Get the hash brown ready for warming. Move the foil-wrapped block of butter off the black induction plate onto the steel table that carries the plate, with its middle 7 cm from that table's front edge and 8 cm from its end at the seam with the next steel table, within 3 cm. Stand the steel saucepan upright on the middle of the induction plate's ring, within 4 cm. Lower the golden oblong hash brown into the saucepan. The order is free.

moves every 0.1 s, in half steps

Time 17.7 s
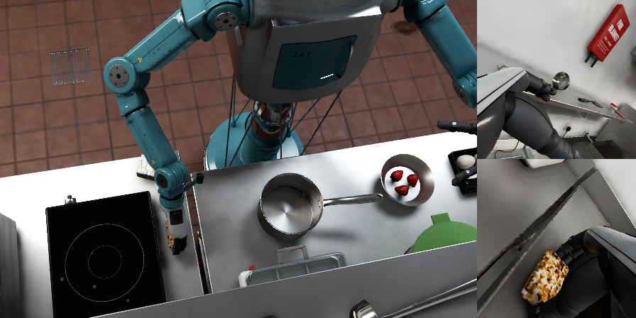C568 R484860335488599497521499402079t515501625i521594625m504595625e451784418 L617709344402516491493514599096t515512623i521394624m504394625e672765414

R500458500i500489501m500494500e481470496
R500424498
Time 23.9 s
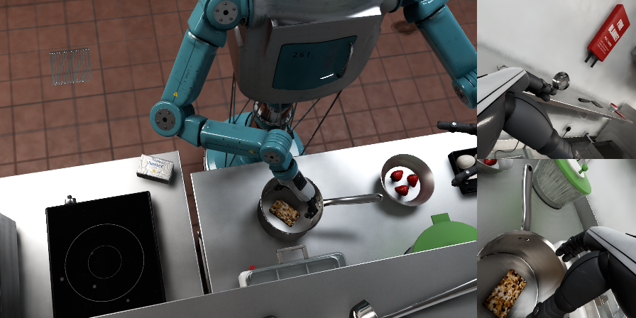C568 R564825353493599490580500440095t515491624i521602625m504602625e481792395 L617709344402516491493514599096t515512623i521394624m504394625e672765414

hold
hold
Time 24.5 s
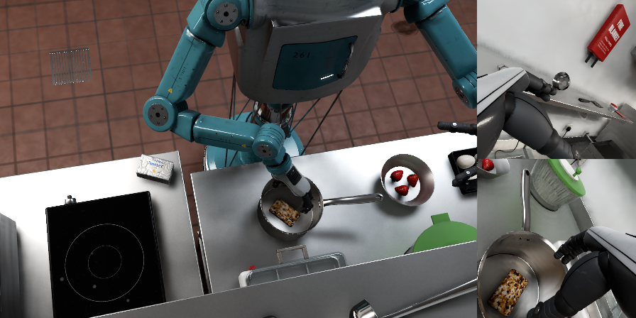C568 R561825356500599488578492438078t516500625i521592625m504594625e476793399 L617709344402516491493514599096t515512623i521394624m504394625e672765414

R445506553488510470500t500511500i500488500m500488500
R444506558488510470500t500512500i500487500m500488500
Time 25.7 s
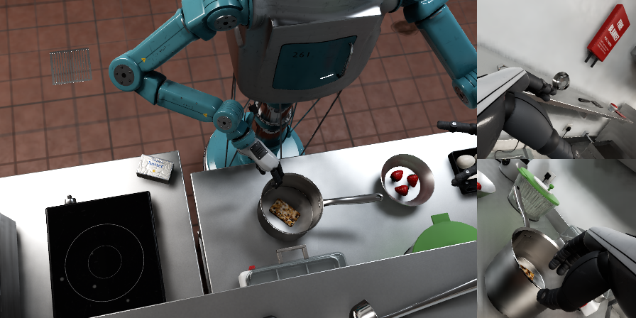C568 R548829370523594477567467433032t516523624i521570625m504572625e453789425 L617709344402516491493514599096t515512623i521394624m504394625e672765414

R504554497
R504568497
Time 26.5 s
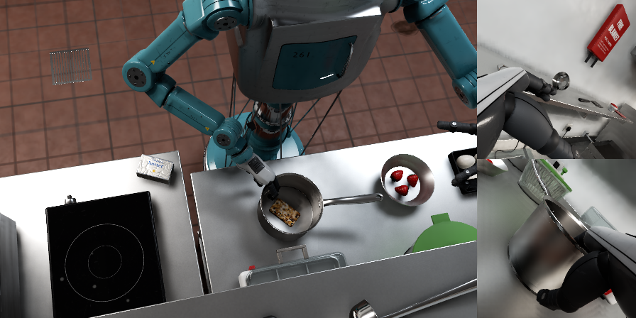C568 R549851369524594477567467433034t515522624i521571625m504571625e460797430 L617709344402516491493514599096t515512623i521394624m504394625e672765414

hold
R500504500
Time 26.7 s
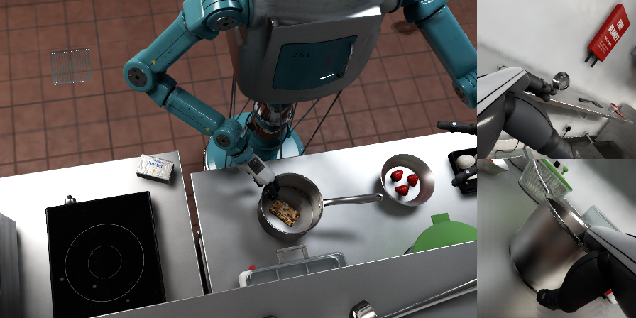C568 R549852369524594477567467433034t515522624i521572625m504571625e460798431 L617709344402516491493514599096t515512623i521394624m504394625e672765414

L500500500
Ri500499500
Rt500502500i501500500m500497500
Rt500505500i500501500m500495500
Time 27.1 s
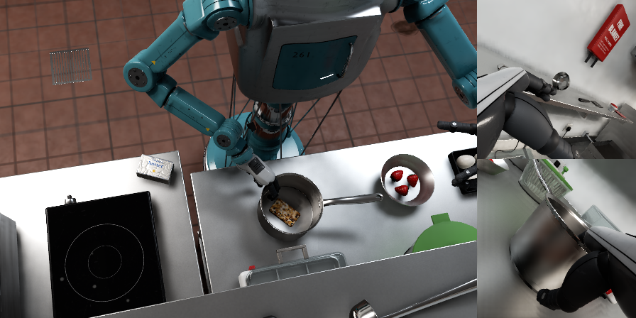C568 R549852369523594477567467433033t516523624i521572625m504570625e460798431 L617709344402516491493514599096t515512623i521394624m504394625e672765414

Rm500495500
Rt500504500m500495500
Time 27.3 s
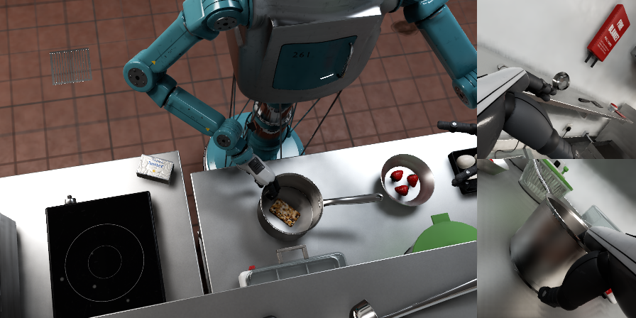C568 R549852369523594477567467433028t516526624i521573625m504566625e460798431 L617709344402516491493514599096t515512623i521394624m504394625e672765414

Rt500504500m500495500
Rm500495500
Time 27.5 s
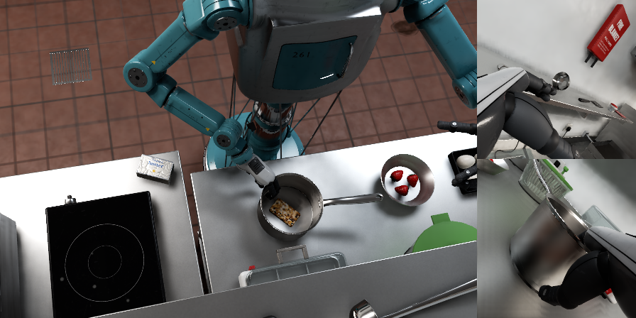C568 R549852369523594477567467433025t516528624i521573625m504563625e460798431 L617709344402516491493514599096t515512623i521394624m504394625e672765414

Rt499504500m500495500
Rt499503500m500495500
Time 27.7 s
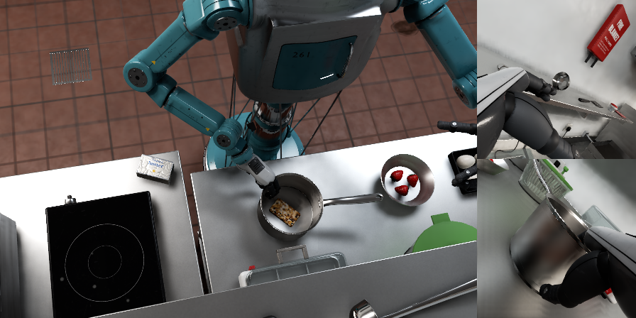C568 R549852369523594477567467433021t515530624i521573625m504560625e460798431 L617709344402516491493514599096t515512623i521394624m504394625e672765414

Rt500503500m500495500
Rt500504500m500499500
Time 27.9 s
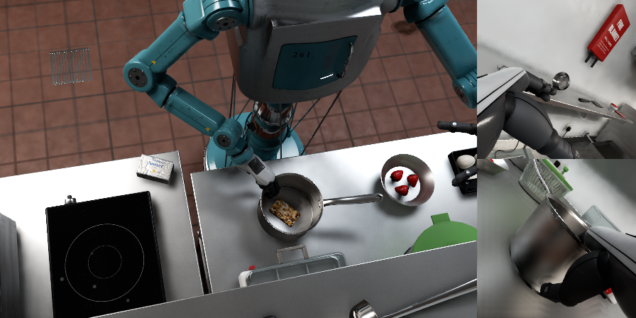C568 R549852369523594477567467433019t515532624i521573625m504559626e460798431 L617709344402516491493514599096t515512623i521394624m504394625e672765414

Rm500500499
Rt500504500
Rt500504500
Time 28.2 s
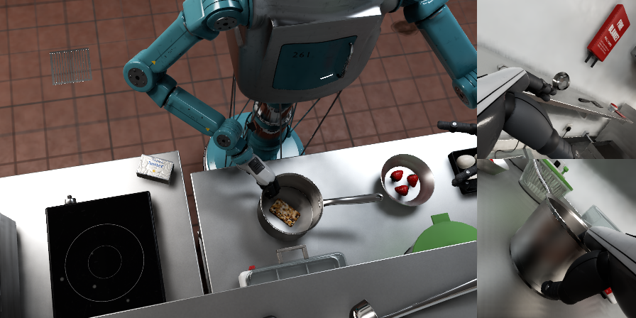C568 R549852369523594477567467433016t515535624i521573625m504560625e460798431 L617709344402516491493514599096t515512623i521394624m504394625e672765414

hold
Rt500504500
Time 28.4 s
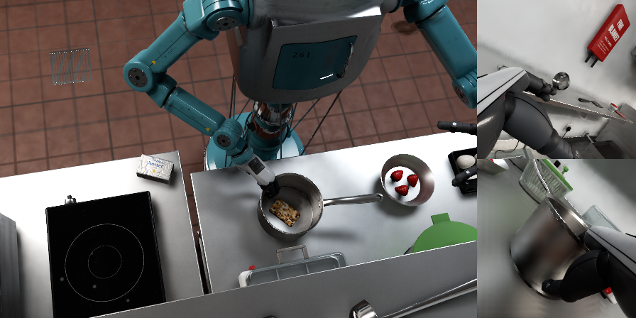C568 R549852369523594477567467433014t515538624i521573625m504560625e460798431 L617709344402516491493514599096t515512623i521394624m504394625e672765414

hold
Rt500503500
Rt500504500
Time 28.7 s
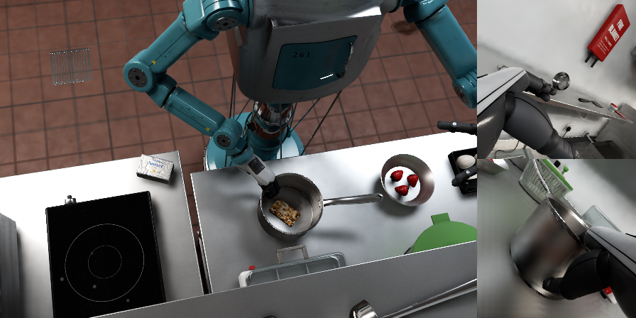C568 R549852369523594477567467433011t515540624i521573625m504560625e460798431 L617709344402516491493514599096t515512623i521394624m504394625e672765414

Rt500501500i500498500
Rt501510496i500492499m500496499
Rt502521490i500485497m500492497
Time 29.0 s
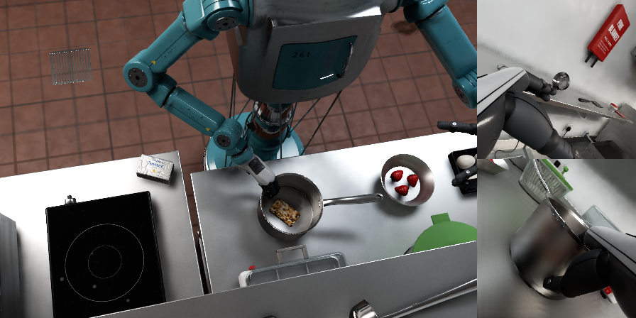C568 R549852369523594477567467433008t516542624i521571625m504560625e460798431 L617709344402516491493514599096t515512623i521394624m504394625e672765414

Rt503528485i499481495m500489495
R500496500t503526486i499487496
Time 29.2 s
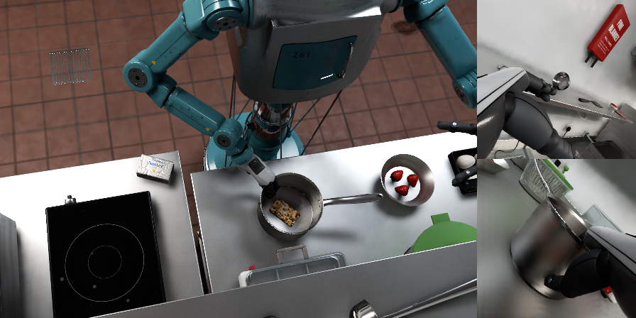C568 R549852369523595478567468433001t516545623i521561623m504559625e460798430 L617709344402516491493514599096t515512623i521394624m504394625e672765414

R500482498t503528485m501486494
R500464498i500496499
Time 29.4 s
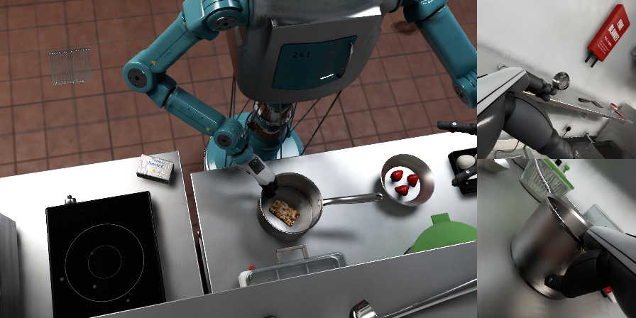C568 R549852369522595478567469433000t515544623i520559622m504558625e460797430 L617709344402516491493514599096t515512623i521394624m504394625e672765414

R502438498t504528485
R502416500
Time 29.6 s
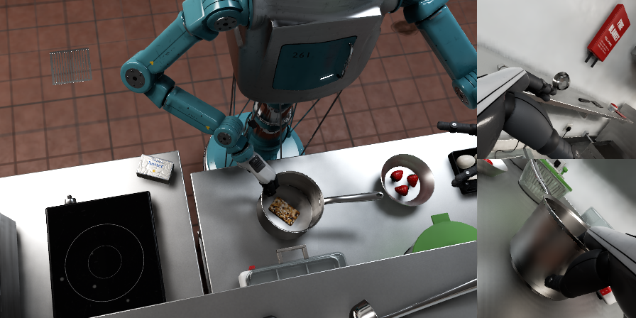C568 R549846369522595478567469433000t515544623i520559622m504557625e458796429 L617709344402516491493514599096t515512623i521394624m504394625e672765414

R500408500e475470478
R495412497e473468479
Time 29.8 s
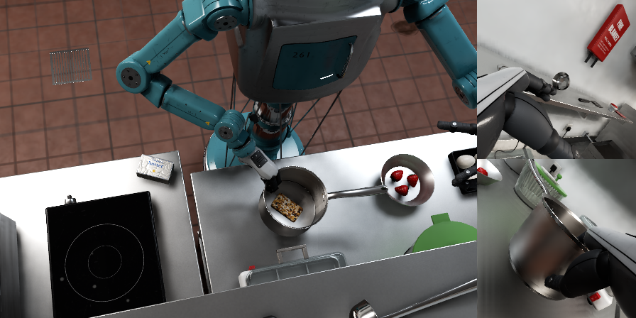C568 R549837369522595478567469433000t515544623i520559622m504557625e456793426 L617709344402516491493514599096t515512623i521394624m504394625e672765414

R476420490497506494500e467462488
R452432485497512494500e457450500
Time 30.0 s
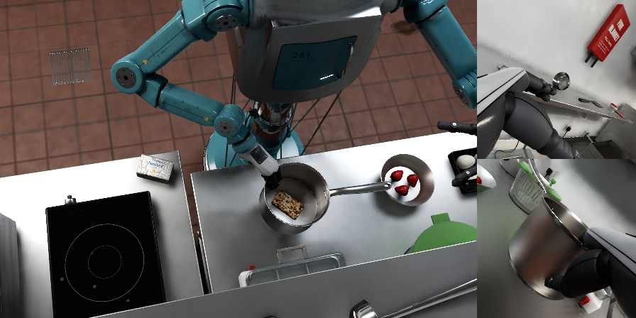C568 R547829368522595477566469432000t515544623i520559622m504558626e453789424 L617709344402516491493514599096t515512623i521394624m504394625e672765414

R428452477497518496500e449440512
R415470472497520496500e449432520
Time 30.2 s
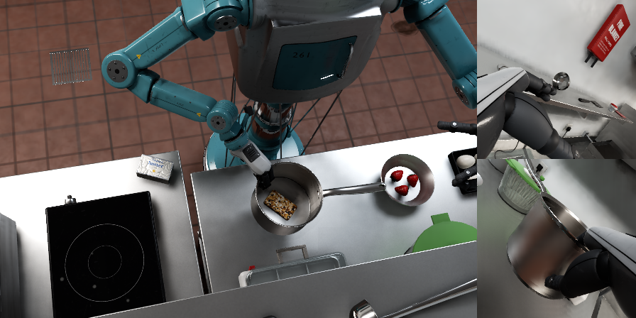C568 R539823365520595476562469428000t514544623i520559622m504558626e448783424 L617709344402516491493514599096t515512623i521394624m504394625e672765414

R408478469495522497500t505529484i500498499m501486492e454428523
R408480467495522497500
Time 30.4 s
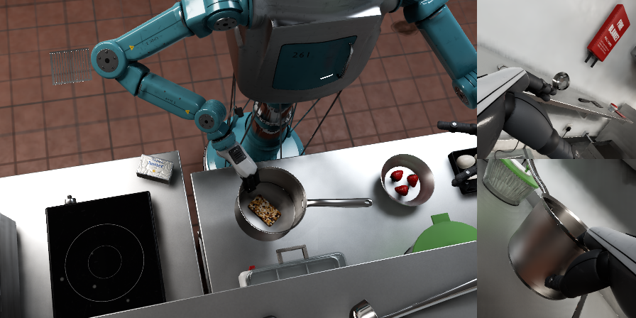C568 R529821362518595474556468423000t514544623i520559622m504557626e442775426 L617709344402516491493514599096t515512623i521394624m504394625e672765414

R408484469497522496500
R406486469498524498500
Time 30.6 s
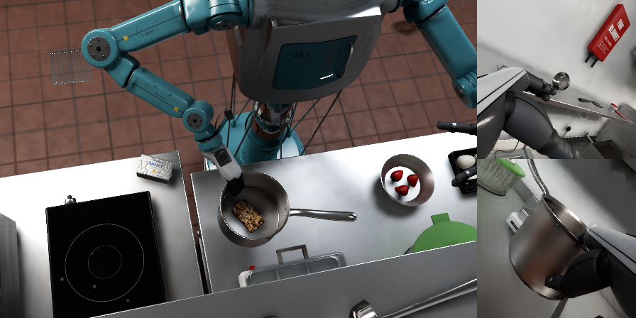C568 R519820359517595473550468419000t514544623i520560622m506557625e438766428 L617709344402516491493514599096t515512623i521394624m504394625e672765414

R408488467496524499500
R410488467496526499500
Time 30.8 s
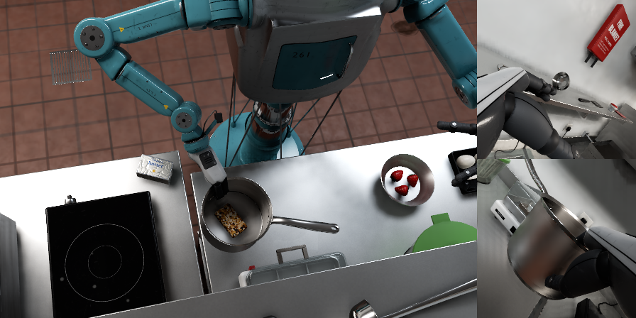C568 R509819355514595472543469415000t514544623i520559622m506557625e435758429 L617709344402516491493514599096t515512623i521394624m504394625e672765414

R408492467496526499500
R404496468496528499500
